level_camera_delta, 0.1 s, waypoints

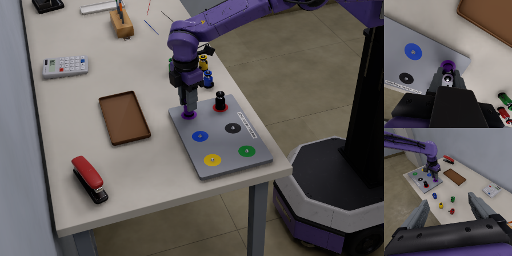R 8 636 1536, -38 55 -74, -93 -19 32, 94. L -52 890 1173, 0 100 0, -55 0 84, 27. Camera 946, -3 64 77, 100 5 0

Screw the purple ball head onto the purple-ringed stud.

R500500500 L500500500500596500473
